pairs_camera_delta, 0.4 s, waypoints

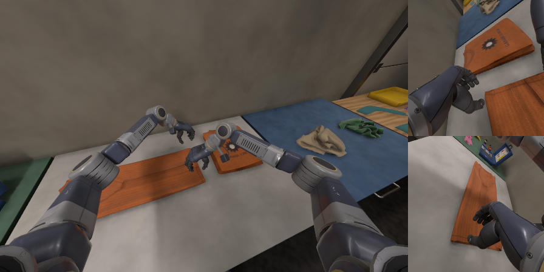R -28 151 639, -3 74 67, -99 7 -12, 39, tips 15 20 125, 21 74 125, 4 74 125, -13 75 122, -28 77 109. L -98 23 769, 3 73 68, -85 38 -37, 40, tips 15 -20 124, 21 -74 125, 4 -75 125, -12 -74 122, -27 -77 109. Base. Head 0 42. Camera 1449, 0 -74 -67

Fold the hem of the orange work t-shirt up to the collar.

R: position x=-4 y=+61 z=+56 grip=-1 thumb thumb_x=+0 thumb_y=+0 thumb_z=+0 index index_x=+0 index_y=+0 index_z=+0 middle middle_x=+0 middle_y=+0 middle_z=+0 ring ring_x=+0 ring_y=+0 ring_z=+0 little little_x=+0 little_y=+0 little_z=+0 | L: position x=-2 y=+69 z=+60 grip=+1 thumb thumb_x=+0 thumb_y=+1 thumb_z=+1 index index_x=+0 index_y=+0 index_z=+0 middle middle_x=+0 middle_y=+0 middle_z=+0 ring ring_x=+0 ring_y=+0 ring_z=+0 little little_x=+0 little_y=+0 little_z=+0 | base forward=+0 left=+0 turn_left=+0.0
